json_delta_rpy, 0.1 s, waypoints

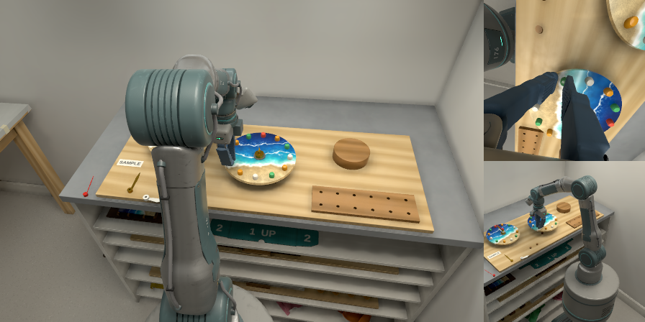R 480 50 95, -1 -1 -100, 100 0 -1, 13. Base. Camera -201 -171 789, 68 19 -71, 21 -98 -5

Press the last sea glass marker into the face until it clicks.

{"arm": {"position": {"x": -0.5, "y": -0.8, "z": -16.5}, "rotation": {"roll": 0.2, "pitch": -0.6, "yaw": 0.3}}, "base": {"forward": 0.7, "left": -0.4, "turn_left": 0.0}}
